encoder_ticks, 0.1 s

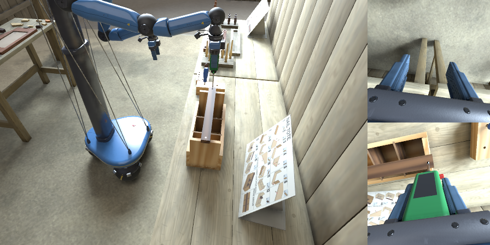R joints -3 67 38 0 -103 3, 749 -181 382, 4 0 -100, -1 100 0, 46. L joints 5 -21 131 0 -103 -5, 321 239 160, 12 2 -99, 0 100 1, 65. Torso joints 756. Base. Camera 780 -1255 993, -13 71 -69, 99 17 -1
2014,2812,2483,2045,875,2077,46,2105,1813,3533,2044,877,1992,65,756,0,0,2048

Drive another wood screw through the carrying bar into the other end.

2016,2821,2425,2049,914,2080,36,2101,1821,3528,2043,871,1995,65,755,0,0,2048
